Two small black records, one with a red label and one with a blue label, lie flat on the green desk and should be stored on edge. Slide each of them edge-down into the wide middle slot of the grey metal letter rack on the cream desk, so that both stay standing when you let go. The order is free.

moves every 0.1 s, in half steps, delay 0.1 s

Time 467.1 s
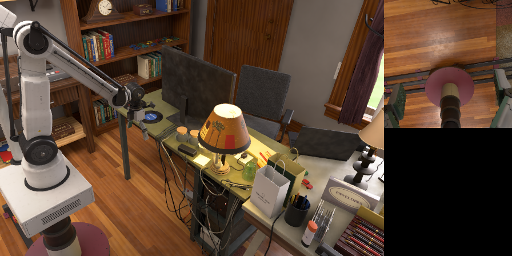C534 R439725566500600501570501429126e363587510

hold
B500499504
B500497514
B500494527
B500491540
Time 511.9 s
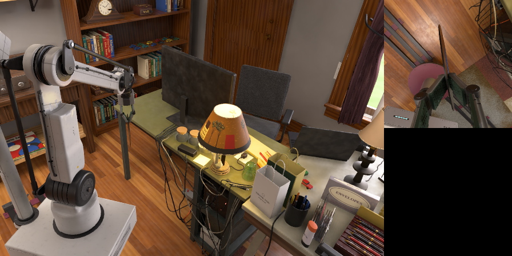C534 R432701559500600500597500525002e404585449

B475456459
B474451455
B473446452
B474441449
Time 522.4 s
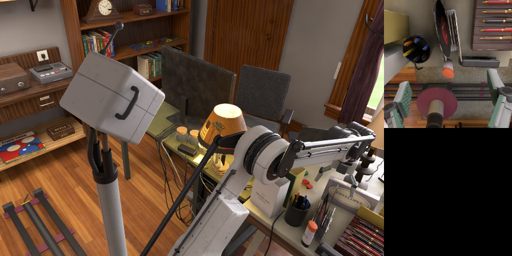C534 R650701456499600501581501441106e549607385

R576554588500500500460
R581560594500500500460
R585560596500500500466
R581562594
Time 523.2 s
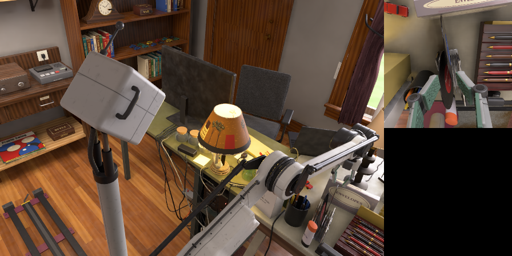C534 R673720482498600500581501441030e572643406

R504562505
R500550500
R500532500
hold
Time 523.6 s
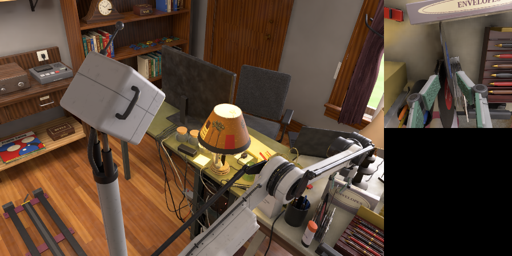C534 R674731483499600501581501441030e574648407

hold
hold
hold
R502500499500500500470
hold
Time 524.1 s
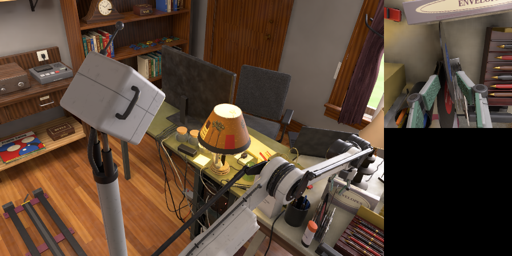C534 R674733483499600501581501441030e574649408

hold
hold
hold
hold
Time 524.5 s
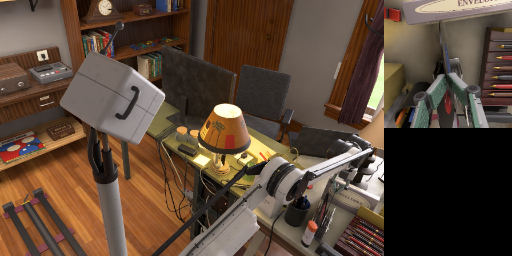C534 R674733483499600501581501441003e574649408

hold
hold
R496492498
R493476495499500498500
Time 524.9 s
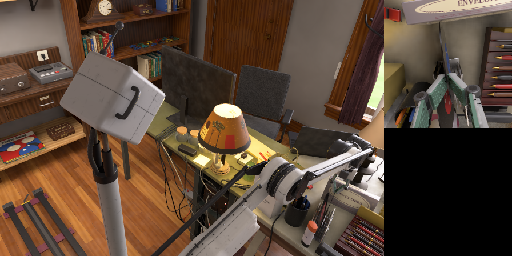C534 R674733483499600501581501441002e574649408

R486464483
R475458467
R465460451
R454468439
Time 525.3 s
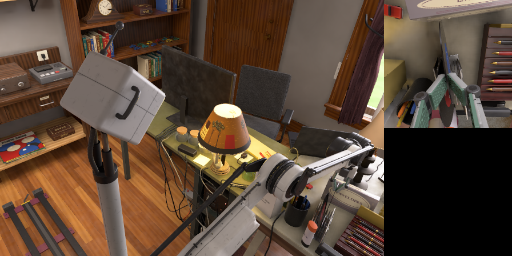C534 R672728481500600500581500441002e572643406

R449480436499500498500
R445492431
R449500436
R459502445
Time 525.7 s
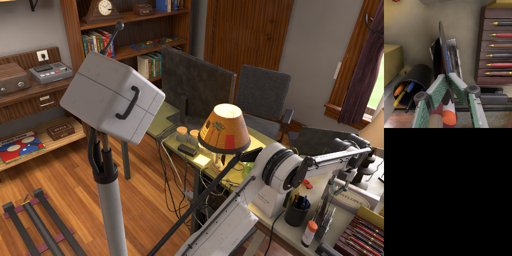C534 R664724471501600500581500441002e565628399

R472502461
hold
hold
hold
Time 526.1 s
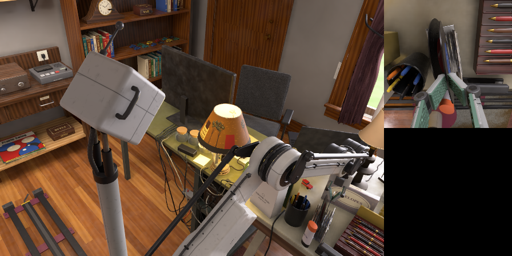C534 R659725463501600500581499441002e561621395

hold
hold
R500512500
R498524501499500498500
R498532501
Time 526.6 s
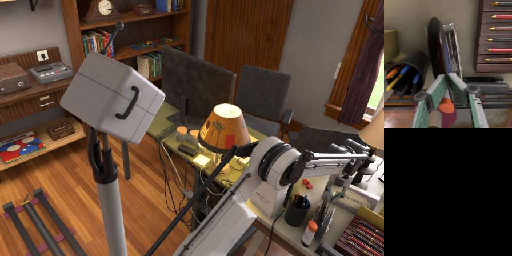C534 R659725463501600500581499441002e561621395

R498530501
R498526501499500498500
R498520501
R498514501
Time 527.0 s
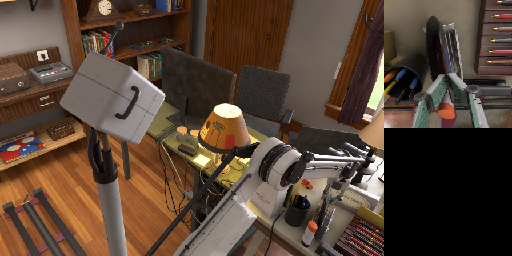C534 R659730463501600499581498441002e562623396

hold
R500502500
hold
hold
R500500500500500500510
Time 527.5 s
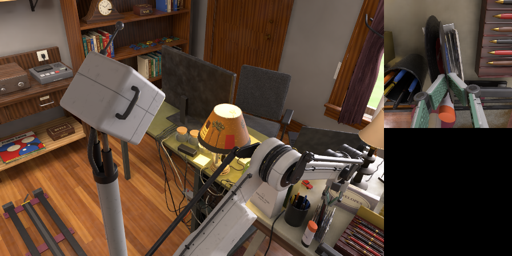C534 R658732463502600499581498441002e562623396

R500500500500500500503
hold
hold
hold
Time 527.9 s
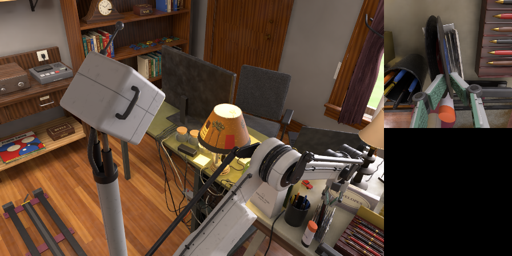C534 R658732463502600499581498441008e562623396

hold
hold
hold
hold
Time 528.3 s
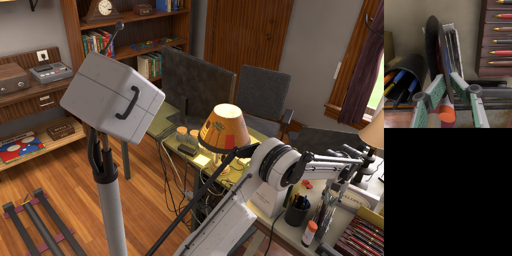C534 R658732463502600499581498441008e562623396

hold
hold
hold
hold
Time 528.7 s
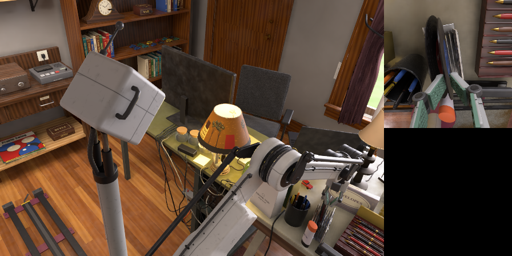C534 R658732463502600499581498441008e562623396

hold
hold
hold
R500488500
R500474500
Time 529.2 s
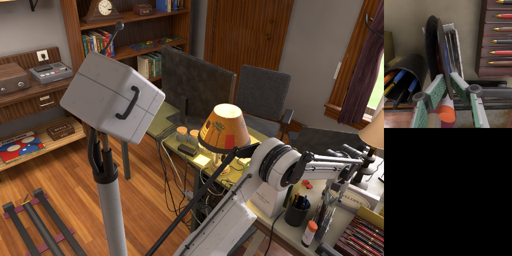C534 R658732463502600499581498441008e562623396

R500464500
R500458500
R499446498
R495430497500500500540
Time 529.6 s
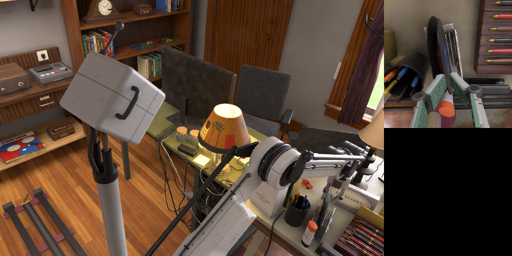C534 R658727463502600499581498441008e561622395

R480414485500500500540
R464402476500500500540
R449398464500500500540
R443402459500500500540
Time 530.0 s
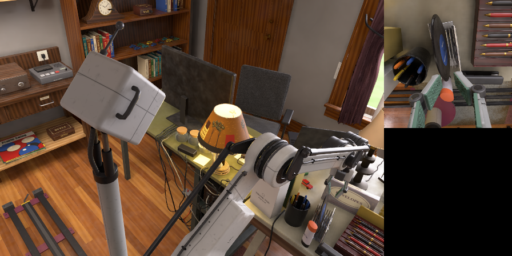C534 R656714462502600499581498441029e556616392

R449422464500500500540
R461442472500500500540
R476466484500500500540
R488484492500500500540
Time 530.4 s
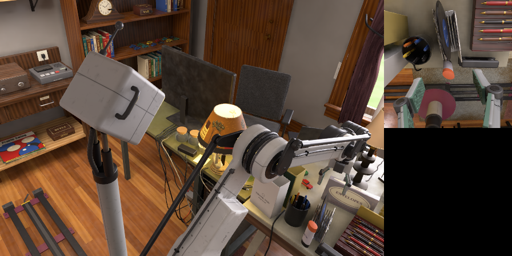C534 R647700456502600499581498441086e546606385

hold
hold
hold
hold
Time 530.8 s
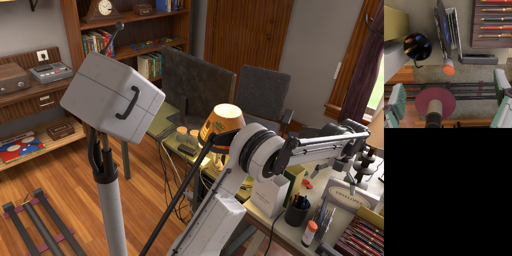C534 R646698455502600499581498441126e545604384

hold
hold
hold
hold
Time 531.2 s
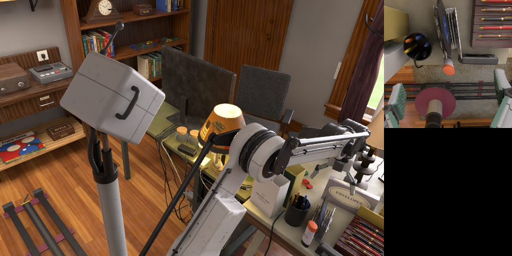C534 R646698455502600499581498441126e545605384

hold
hold
hold
hold
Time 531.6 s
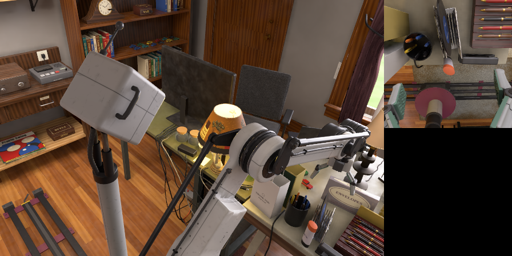C534 R646698455502600499581498441126e545605384

done
